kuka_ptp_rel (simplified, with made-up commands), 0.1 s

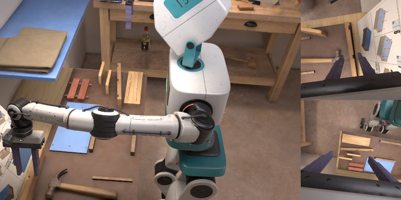R joints -1 124 32 97 -49 111 -155, 325 -390 1237, 0 0 -100, 0 100 0, 128. L joints 103 15 -124 39 108 -86 109, 636 296 966, 0 26 -97, 100 0 0, 50. Torso joints 370. Base. Camera 235 1003 1974, -2 -75 -66, -100 -3 6

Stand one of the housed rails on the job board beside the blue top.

L: PTP_REL {A1 -0.40, A2 0.10, A3 0.02, A4 0.32, A5 -0.20, A6 0.47, A7 0.34}
